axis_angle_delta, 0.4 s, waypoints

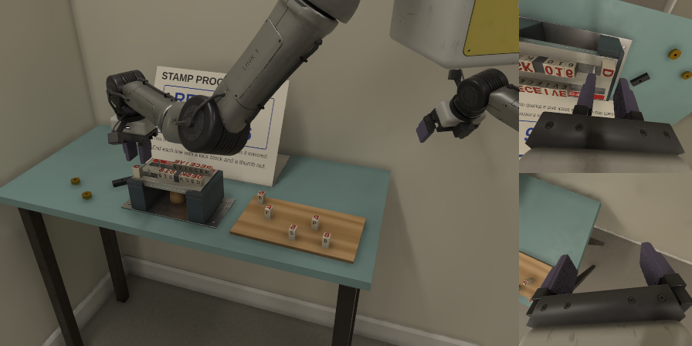R 262 -121 961, 57 0 -82, 0 -100 0, 94. L 402 609 903, 0 0 -100, 50 86 0, 29. Base. Camera -592 498 1422, 84 -17 -52, -20 -98 0

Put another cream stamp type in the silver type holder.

right position: 0.0 0.0 0.0
left position: 0.0 0.1 -2.5; rotation: 0.11 -0.02 0.99 2.0
base: 0.0 0.0 0.0
